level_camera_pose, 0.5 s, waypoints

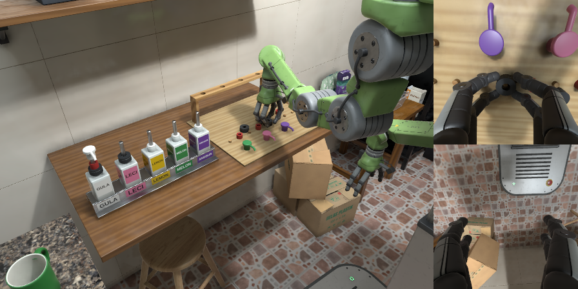R 553 872 929, 0 100 0, -85 0 -53, 126, tips 18 -74 147, 18 74 147, -18 74 147, -18 -74 147. L 178 650 1061, 1 100 0, -80 1 -60, 22, tips 19 19 146, 18 -18 145, -18 -18 145, -18 18 146. Base. Camera 1584, -2 58 81, 100 3 0
R638718482500600500415500447126t500500500i500500500m500500500r500500500 L544662515501600500420501440022t500500500i500500500m500500500r500500500 B500500500

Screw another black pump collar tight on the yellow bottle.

L544662515501600501420501440000t500481493i500528488m500528488r500472488
